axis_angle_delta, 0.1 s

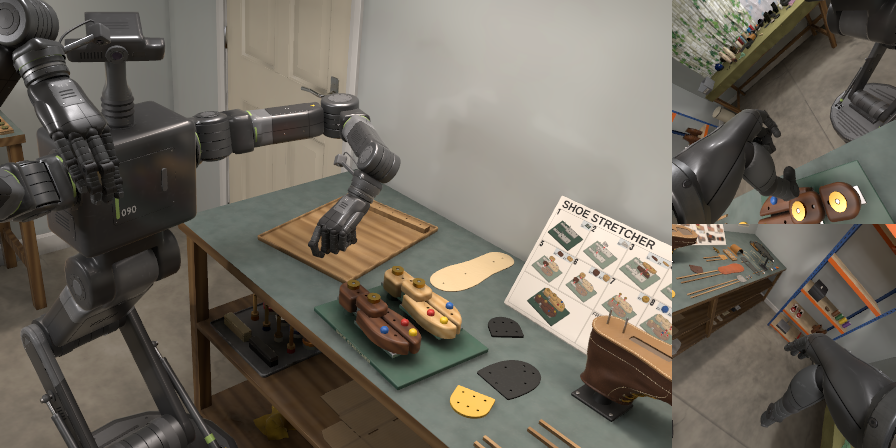R 422 -306 578, 0 0 -100, 100 0 0, 96, tips 15 -12 123, 21 106 124, 4 106 125, -13 107 122, -28 104 102. L 382 263 211, 1 1 -100, 11 99 1, 32, tips 16 -14 108, 16 -79 109, 6 -44 74, -10 -40 66, -21 -39 59. Base. Camera 1285 -775 1022, -58 67 -47, 73 68 6

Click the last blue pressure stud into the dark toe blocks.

right position: 0.0 0.0 0.0; rotation: -0.67 -0.74 0.01 0.1
left position: -0.2 0.0 0.1; rotation: -0.29 0.96 -0.01 0.3; gripper: 3.3; thumb: 0.0 0.0 0.0; index: 0.0 0.0 0.0; middle: 0.0 0.0 0.0; ring: 0.0 0.0 0.0; little: 0.0 0.0 0.0
base: 0.0 0.0 0.0
